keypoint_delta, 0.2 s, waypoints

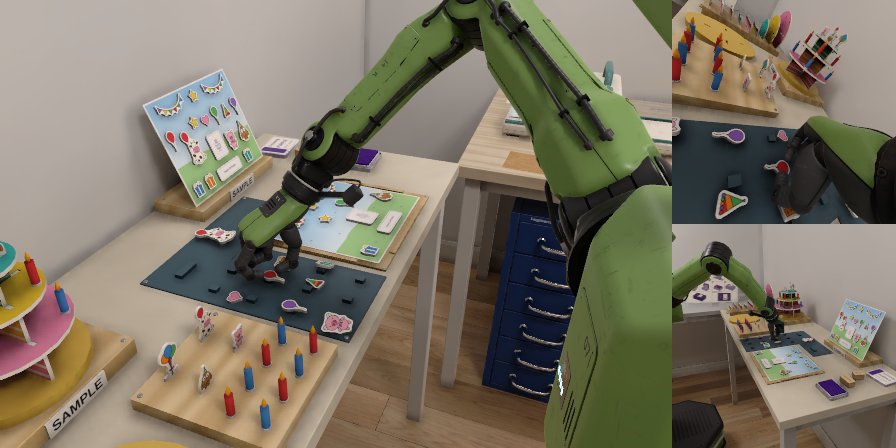R -108 514 712, -6 100 3, -89 -4 -45, 7, tips 18 30 107, 18 62 108, 6 44 66, -10 41 58. Base. Camera 522, 0 51 86, 100 1 0

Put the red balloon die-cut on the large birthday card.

R500475500492500497505501503t499503498i501496498m500500498r500501499 B500500500
